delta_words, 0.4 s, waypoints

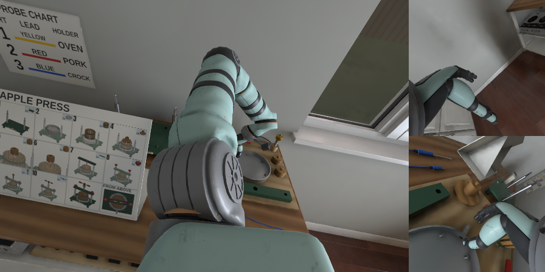R 184 490 502, 6 100 0, -100 6 1, 47, tips 13 9 104, 18 69 105, 3 69 105. L -352 271 -453, 0 100 0, 100 0 -9, 81, tips 13 10 103, 18 -89 104, 3 -89 105. Base. Head -85 38. Camera 1343, 10 62 78, 99 -17 0

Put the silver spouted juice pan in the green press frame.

R left 1 down 26 near 1 open 1t500500500i500500500m500500500 L right 0 E500500
